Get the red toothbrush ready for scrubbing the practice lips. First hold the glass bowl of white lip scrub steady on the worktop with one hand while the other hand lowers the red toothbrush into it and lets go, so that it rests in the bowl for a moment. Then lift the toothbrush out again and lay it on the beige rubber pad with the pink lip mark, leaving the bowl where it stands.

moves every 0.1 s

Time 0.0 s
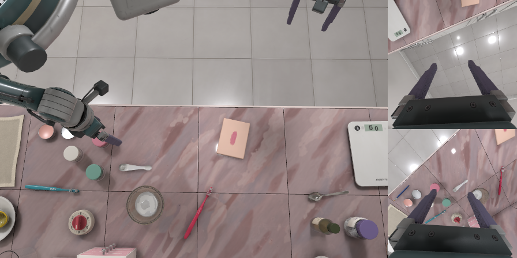C577 R440694293511599500572492431080e381636314 L573677363504600493404506526080e547620418

hold
R502499498500496499500 L497499498499501500500
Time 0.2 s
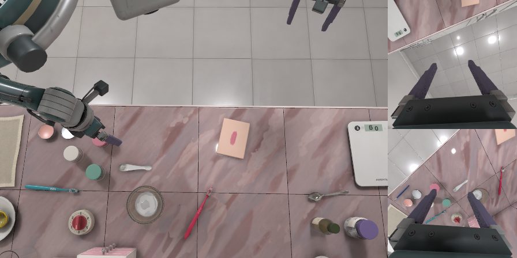C577 R440694293511599500572492432080e381636314 L573677363504600493404506527080e547620418

R504498495499490498466 L493497494497503501460
R509495490497478497500 L486495487493505503460
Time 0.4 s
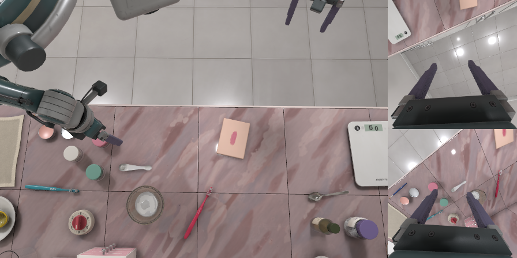C577 R441693292513599501578490438069e381635313 L571676362503599490404506529077e547620418

R515493485495466495500 L479492479489508505460
R520491480493458493500 L473490473487511506466
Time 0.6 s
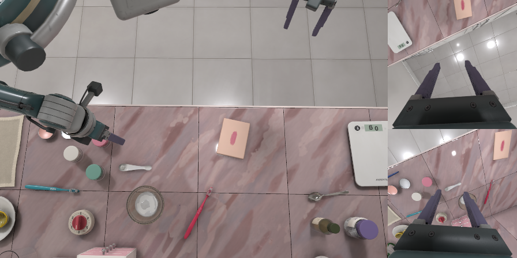C577 R444692289517599501591485461051e382634310 L566674357499598481406505534059e546620419

R522490477491454492500 L469489471486512506500
R523489475488453492500 L467488471485512507500
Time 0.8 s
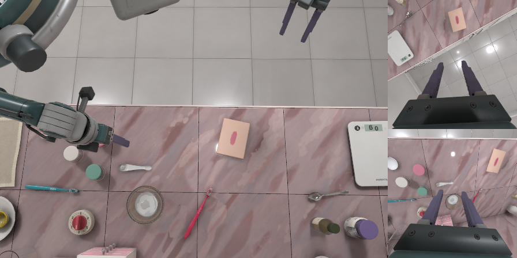C577 R449690284522598500597478493046e384631306 L560672351493596472409505542041e546621419

R525489474484454492500 L467487472485512508500
R526490473481454493500 L468487471486512509500
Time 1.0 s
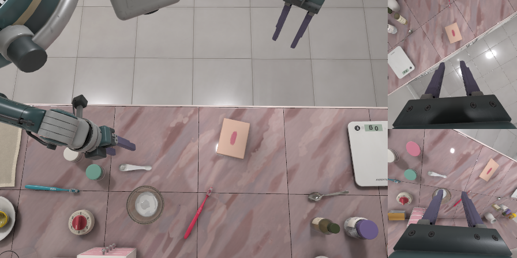C577 R454688279528596497593474526046e386630303 L553669345485592464413505549038e546622420

R527490472479455494500 L467487471486512510500
R528489472476456497500 L467487471487512511500
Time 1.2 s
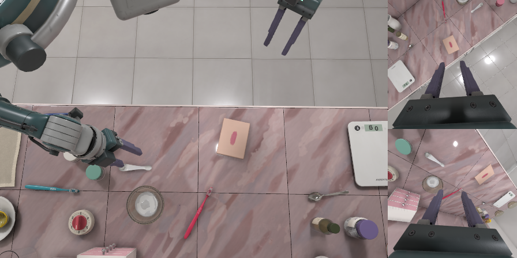C577 R459686273533594492579477557046e388629300 L547667339475587457417504555038e545624418

R528489473474457499500 L467486472487512511500
R528490473472458502500 L467486473487512511500
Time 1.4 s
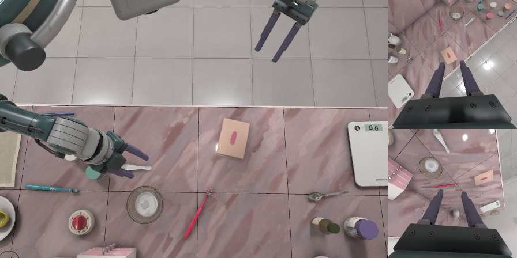C577 R464684269535593487564486576046e391630298 L542664335468582453420503560038e545626415

R528490473471460505500 L467486474488512511500
R529490473469461508500 L467486473488512512500
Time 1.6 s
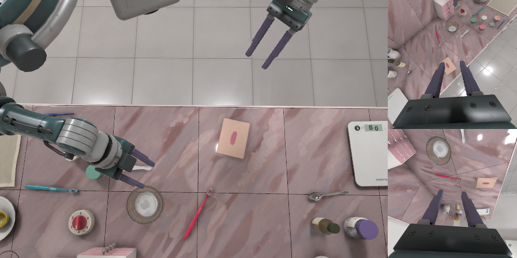C577 R471681262538590477534510594046e395630296 L533661328455573449427502568038e544628412

R527489474469463512500 L467486474489512512500
R527490475469464516500 L466486475490512513500
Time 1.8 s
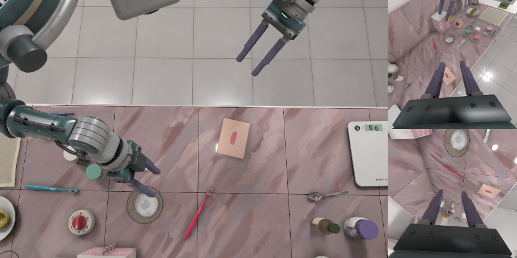C577 R476679257537587467507532594046e400631294 L527658323445565448433502574038e542630407

R527489476469465519500 L466485475490512513500
R526490478471467522500 L467485475491512514500
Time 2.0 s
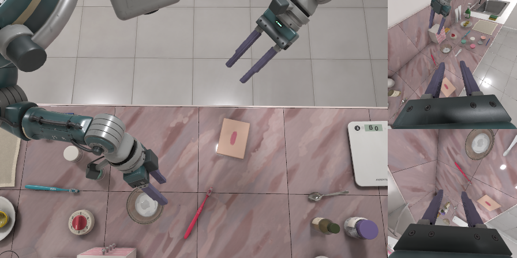C577 R482677252534584457480551584046e406631292 L520655318435556449439501579038e541631401

R525490480472469526500 L469486476491512514500
R524490481474471529500 L473488479493510512500
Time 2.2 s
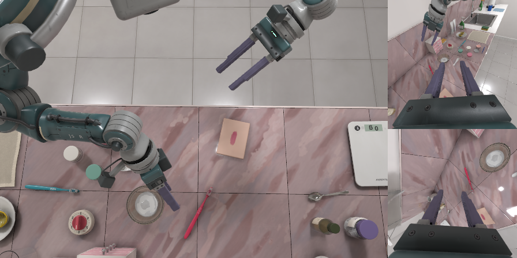C577 R487675248529581448453559566046e413631291 L514652313425546452446500584038e538632394

R523490483476472532500 L479491484495508509500
R522490484478473536500 L487494490497505505500
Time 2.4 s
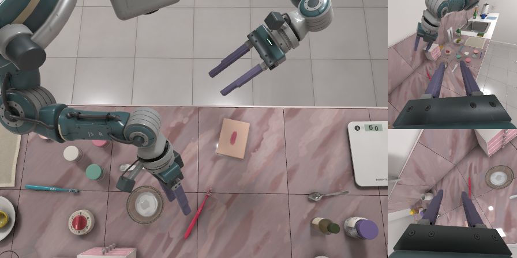C577 R491673245521577440429554545046e422629290 L510651310420540455450500587038e536632389

R520490487481474538500 L495497496
R518491489485477539500
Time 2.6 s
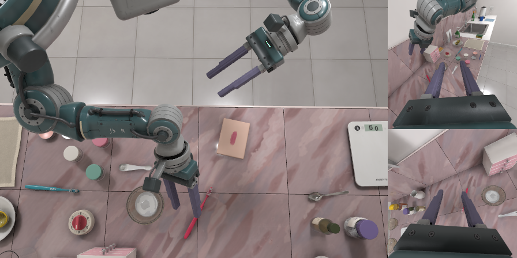C577 R495672242512573433411537525046e431627290 L509650310420539455451500587038e535632387

R517491491488479538500
R513492494491484531500
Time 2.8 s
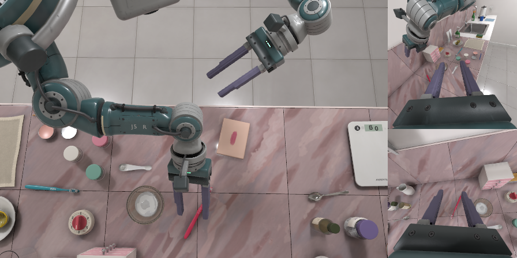C577 R499670241503570428401514510046e441624291 L509650309420539455451500587038e535632387

R508495496495490521500
R504498498497495511500
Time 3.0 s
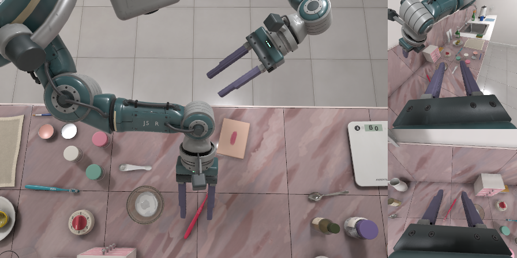C577 R500669240498567426400501504046e446622293 L509650309420539455451500587038e535632387

L500500500
hold
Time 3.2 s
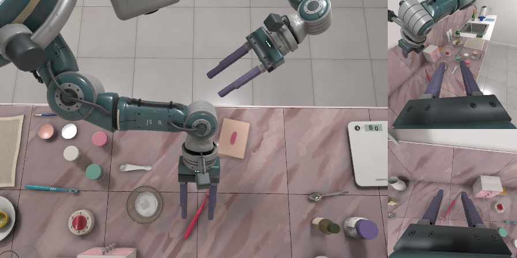C577 R500669240498567425400500503046e448622294 L509650310420539455451500587038e535632387

hold
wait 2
R500502500 L500503500
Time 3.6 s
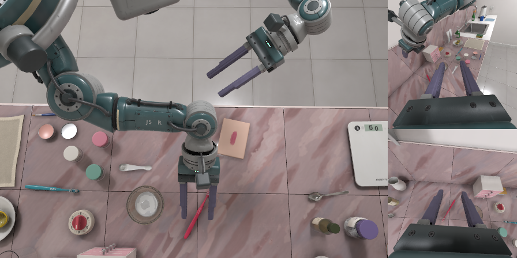C577 R500669240498567426400500503046e447622293 L509650310420540455451500587038e535632387

R500507500e500506500 L500507500e502505501
R500512500e500512500 L500512500e502511501
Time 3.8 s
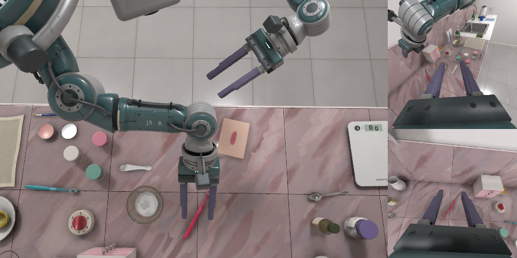C577 R500671240498567426400500503046e447623294 L509652309420540455451500587038e535632387

R500516500e500517499 L500515500e501517501
R500519500e500520500 L500519500e500521500
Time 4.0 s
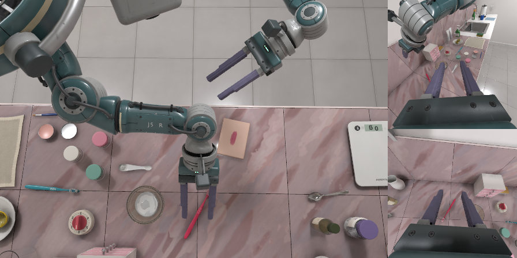C577 R500674240498567426400500503046e447626293 L509656309420540455451500587038e536635388

R500524500e500523500 L500524500e500523500
R500528500e500525501 L500528500e499525500
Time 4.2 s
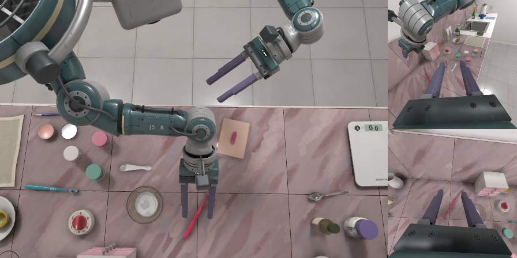C577 R500679240498567426400500503046e447631293 L509661309420540455451500587038e536640388

R500528500e501526501 L500528500e499525500
R500526500e500525501 L500526500e499524500
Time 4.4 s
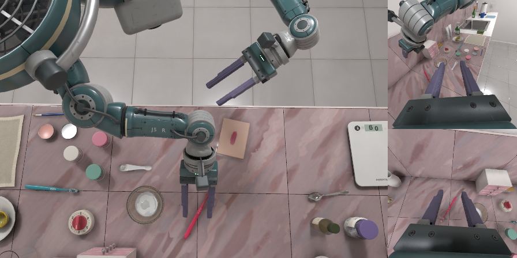C577 R500685240498567426400500503046e448636294 L509667309420539455451500587038e535645387

R500524500e500524501 L500524500e500523501
R500523500e500523500 L500523500e500523501
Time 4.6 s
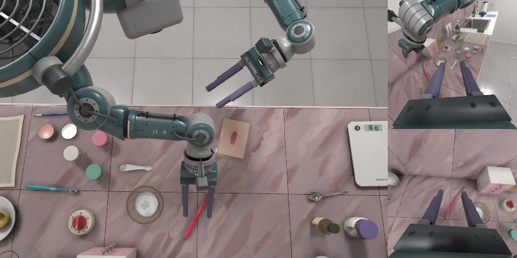C577 R500690240498567426400500503046e448641294 L509671309420539455451500587038e535650387

R500523500e500523500 L500523500e500523501
R500522500e500522500 L500522500e500523500
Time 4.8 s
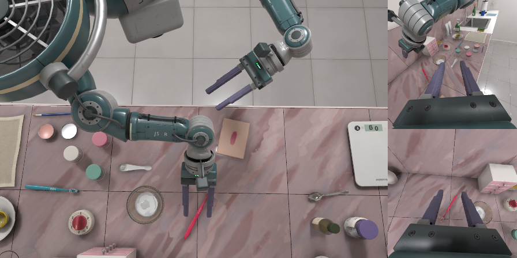C577 R500694240498567426400500503046e448645294 L509676309420539455451500587038e535655388

R500523500e500522500 L500523500e500523500
R500522500e500522500 L500522500e500523500
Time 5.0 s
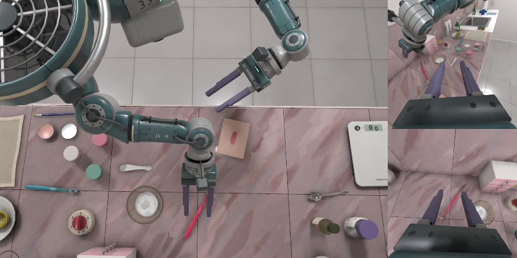C577 R500699240498567426400500503046e448650294 L509681310420540455451500587038e535659388

R500523500e500523500 L500523500e500523500
R500522500e500523500 L500522500e500523500
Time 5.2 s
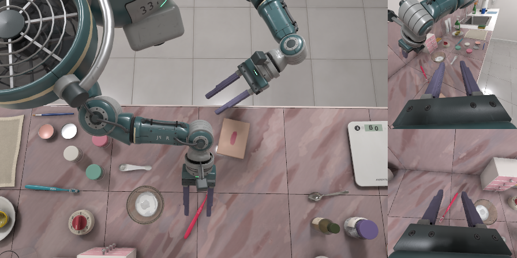C577 R500704240498567426400500503046e448654294 L509685310420539455451500587038e535664388

R500523500e500523500 L500523500e500523500
R500523500e500523500 L500523500e500523500
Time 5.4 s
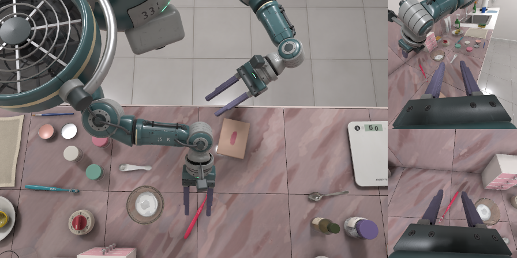C577 R500708240498567426400500503046e448659294 L509690310420539455451500587038e535668388

R500523500e500523500 L500523500e500523500
R500522500e500523500 L500522500e500522500
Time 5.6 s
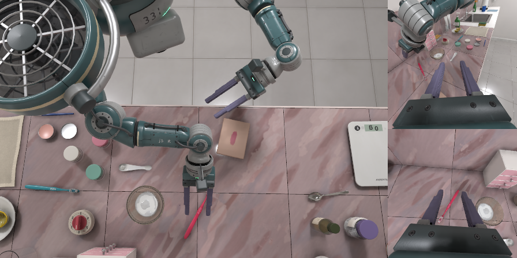C577 R500713240498567426400500503046e448664294 L509694310420539455451500587038e535673388

R500522500e500522500 L500522500e500522500
R500521500e500521500 L500521500e500522501
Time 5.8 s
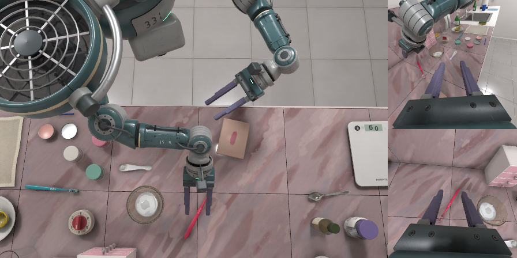C577 R500717240498567426400500503046e448668294 L509699310420539455451500587038e535677387

R500521500e500521500 L500521500e500522501
R500522500e500522500 L500522500e500522500
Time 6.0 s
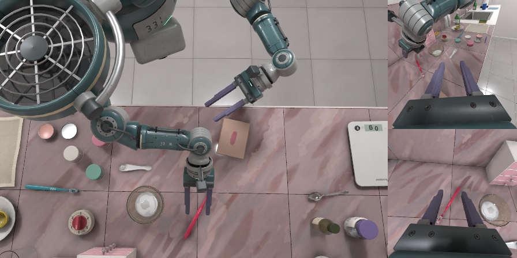C577 R500722240498567426400500503046e448672294 L509703310420539455451500587038e535682388

R500522500e500522500 L500522500e500522500
R500523500e500522500 L500523500e500522500
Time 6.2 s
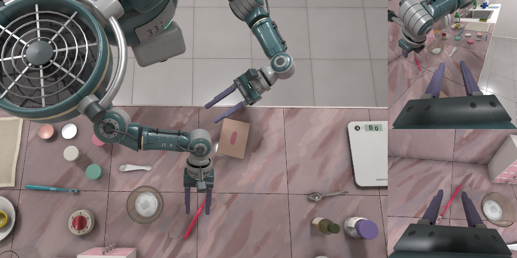C577 R500726240498567426400500503046e448677294 L509708310420539455451500587038e535686388

R500522500e500522500 L500522500e500522500
R500521500e500522500 L500521500e500522500
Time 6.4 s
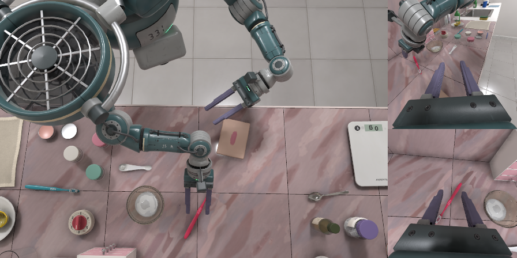C577 R500731240498567426400500503046e448681294 L509712310420539455451500587038e535691388

R500520500e500522500 L500520500e501522501
R500519500e499521499 L500519500e501521501
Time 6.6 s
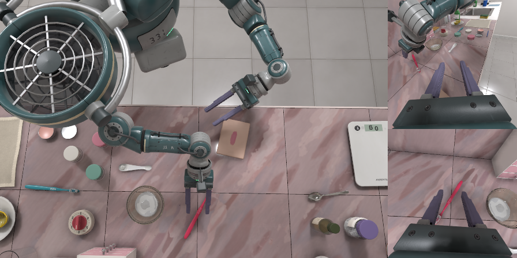C577 R500735240498567426400500503046e448686294 L509716310420540455451500587038e535695388

R500515500e499519498 L500516500e502519501
R500510500e499513499 L500510500e501514500
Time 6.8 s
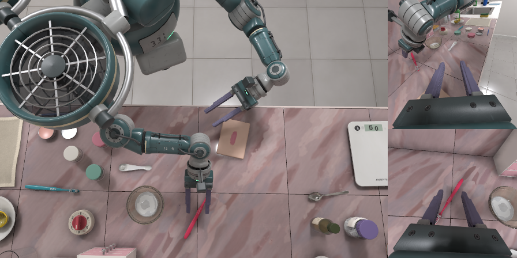C577 R500738240498567426400500503046e447690293 L509719310420540455451500587038e536699388

R500506500 L500505500e500507500
hold
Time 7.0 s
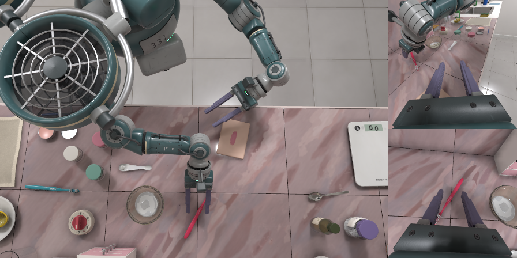C577 R500738240498567426400500503046e447691293 L509720310420540455451500587038e536701388

L500502500
hold
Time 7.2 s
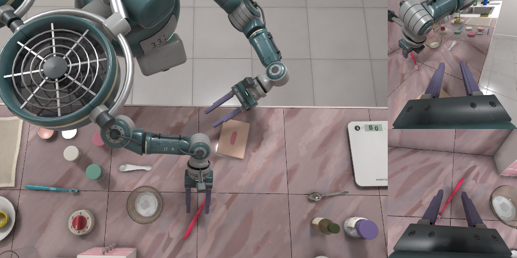C577 R500738240498567426400500503046e447691293 L509720310420539455451500587038e536701388

L500501500
R500500500
R500501499
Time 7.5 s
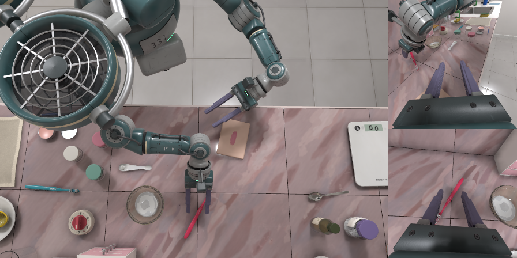C577 R500738240498567426400500503046e447691293 L509720310420540455451500587038e536701388

R500505498
R500511496
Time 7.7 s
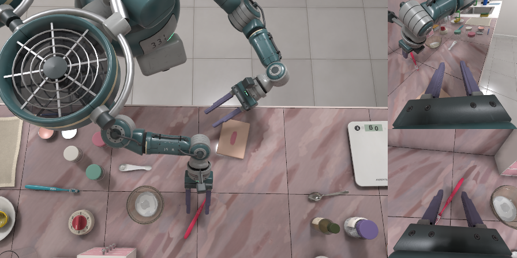C577 R500740239498567426400500503046e447692294 L509720309420539455451500587038e536701388

R499518494
R499522493
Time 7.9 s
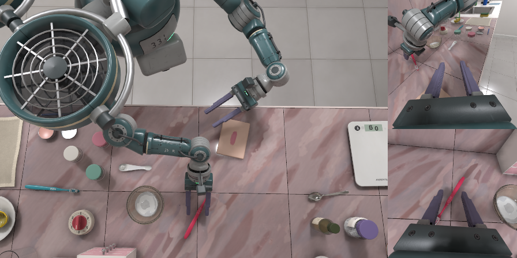C577 R500743238497567426400500503046e448693295 L509720309420540455451500587038e536701388

R499521494500499500500
R500515496
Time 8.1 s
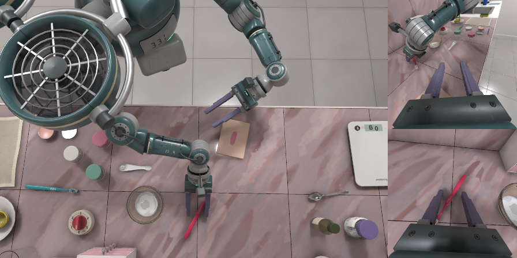C577 R500747237498567426400500503046e449694296 L509720310420540455451500587038e536701388

R500510497
R500506499500500500463
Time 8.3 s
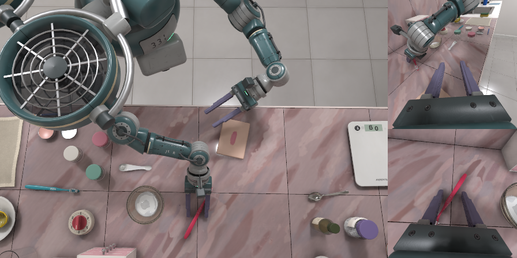C577 R500749236498567426400500503046e450695297 L509720310420540455451500587038e536701388

hold
R500501500
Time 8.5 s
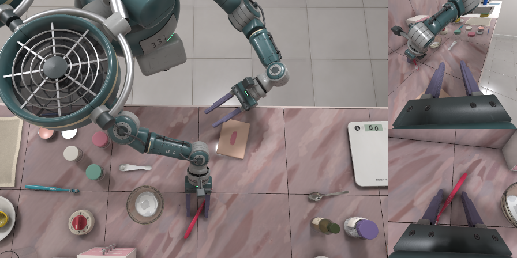C577 R500749236498567426400500503045e450695297 L509720310420540455451500587038e536701388

hold
hold
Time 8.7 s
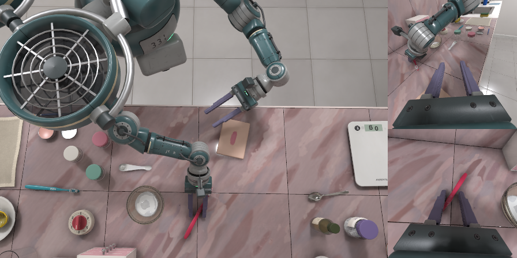C577 R500750236498567426400500503027e450695297 L509720310420540455451500587038e536701388

hold
hold
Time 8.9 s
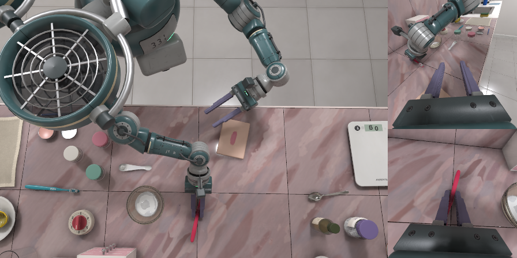C577 R500749236498567425400500503012e450695297 L509720309420540455451500587038e536701388

hold
hold
R500495502
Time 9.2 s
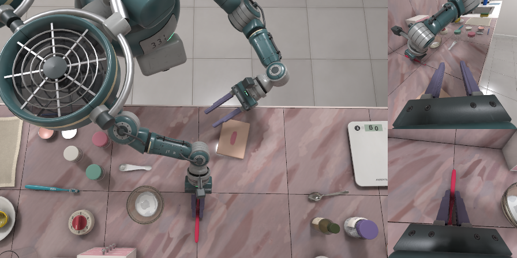C577 R500749236498567425400500503012e450695297 L509720309420540455451500587038e536701388

R500488504500500500496
R500479507500498500500
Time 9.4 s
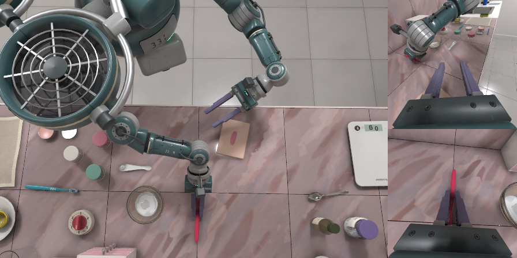C577 R500747237498567426400500503012e449694296 L509720310420540455451500587038e536701388

R501474509500496500500
R502476510499490500500
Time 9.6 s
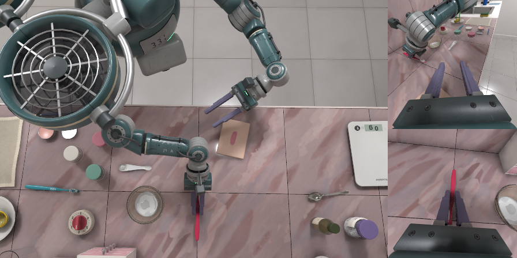C577 R500742239500567425400500500012e446693294 L509720310420539455451500587038e536701388

R504483509498485500500
R505491509497480500500
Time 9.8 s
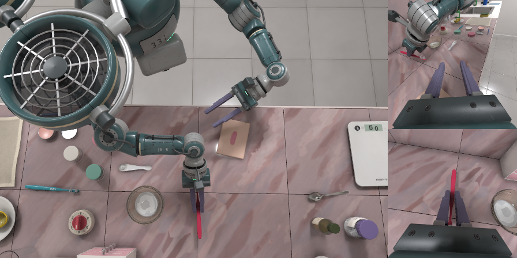C577 R501738241508566425401500490012e441692291 L509720310420539455451500587038e536701388

R505495509497476500500
R505497509497475499500
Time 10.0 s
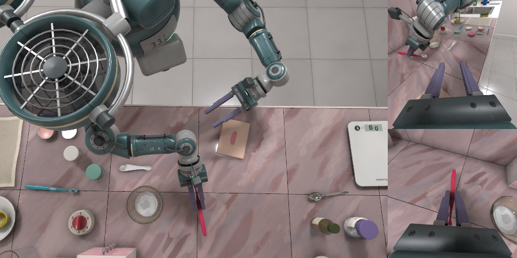C577 R502737243520564426403500474012e435692289 L509720310420540455451500587038e536701388

R504497510497475499500
R504497512497475499500
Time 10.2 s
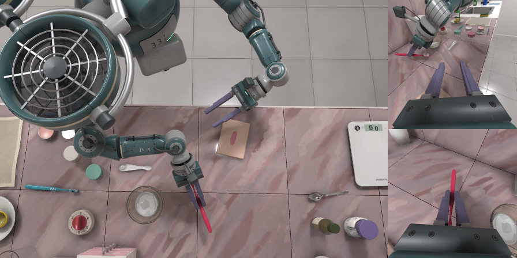C577 R503736244533562429409500458012e428692287 L509720310420539455451500587038e536701388

R502497514498474498500
R501497516498474498500
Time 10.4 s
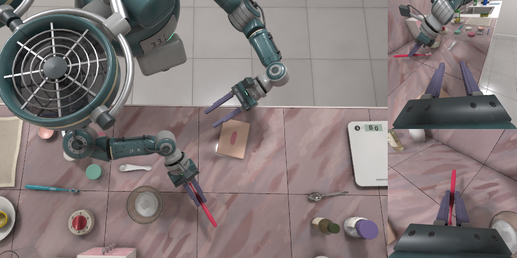C577 R503736247546561435418500443012e421691286 L509720310420540455451500587038e536701388

R499497517498475498500
R498497519498475498500
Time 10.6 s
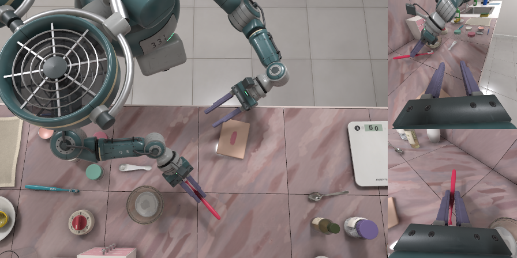C577 R503735251557559443430500429012e414689285 L509720310420539455451500587038e536701388

R496497520498475497500
R495496522498474497500
